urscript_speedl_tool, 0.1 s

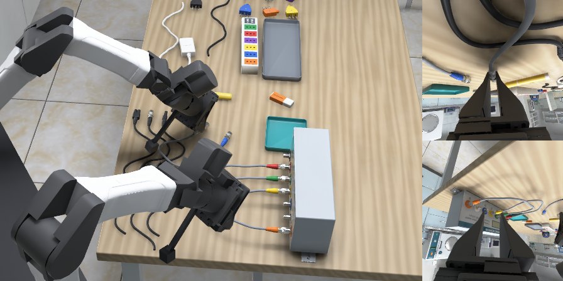R 51 1093 854, 51 74 44, -67 1 75, 26. L 0 1188 1215, 45 75 48, -72 -2 69, 10. Camera 1210, 2 71 70, 100 -2 0

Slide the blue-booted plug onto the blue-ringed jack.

speedl(in_tool([0.000, 0.000, 0.000, 0.00, 0.00, 0.00]), a=5) # right
rq_move(166) # right
speedl(in_tool([-0.003, -0.019, 0.022, 0.11, -0.09, 0.05]), a=5) # left
rq_move(255) # left
